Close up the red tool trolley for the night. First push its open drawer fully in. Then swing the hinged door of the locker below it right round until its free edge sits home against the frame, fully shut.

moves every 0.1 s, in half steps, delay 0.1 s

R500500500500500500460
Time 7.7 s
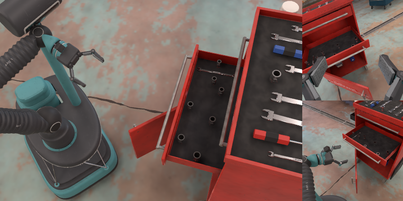C561 R437742408580526447441524423096e325749371

R512514503500498504460
R533536507500494512460
R552558514500492516500
R559572518501490519460
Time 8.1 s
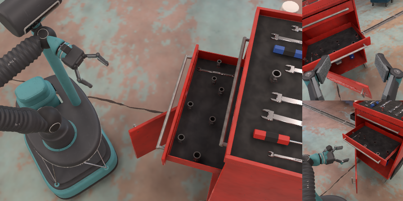C561 R441747409580531449442521422076e324748374

R562578520501488522460
R562578520501486522460
R563580523501484522470
R561580522501484522500
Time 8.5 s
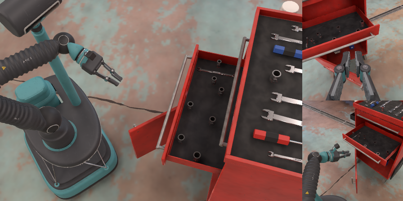C561 R455763413578543456446513417000e326743387

R564578521501486522500
R565576519502486520500
R568576519502484520500
R567574516501482519500
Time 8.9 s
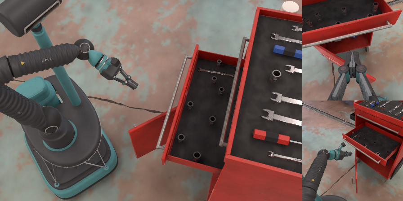C561 R469780417575556464453506412000e336737398

R570572515501482519500
R574570513503484518500
R574562508502484517500
R569550505501484514500
